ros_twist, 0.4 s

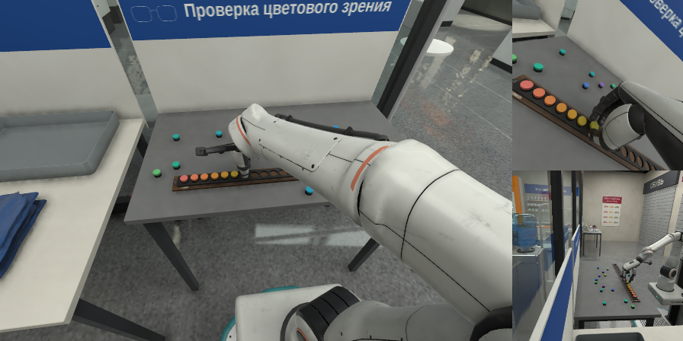R 504 130 50, 4 -1 -100, 100 0 4, 15, tips 21 48 177, 34 84 178, 9 84 178, -15 61 79, -31 59 72. Base. Camera 19 148 564, 67 -8 -73, -11 -99 0

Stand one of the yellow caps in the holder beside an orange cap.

twist: {linear: {x: 0.001, y: 0.002, z: -0.024}, angular: {x: 0.00, y: 0.00, z: 0.00}}
gripper: {position: 0.000}
thumb: {thumb_x: 0.000, thumb_y: 0.000, thumb_z: 0.000}
index: {index_x: 0.000, index_y: 0.000, index_z: 0.000}
middle: {middle_x: 0.000, middle_y: 0.000, middle_z: 0.000}
ring: {ring_x: 0.000, ring_y: 0.000, ring_z: 0.000}
little: {little_x: 0.000, little_y: 0.000, little_z: 0.000}
cmd_vel: {linear: {x: 0.000, y: 0.000}, angular: {z: 0.000}}
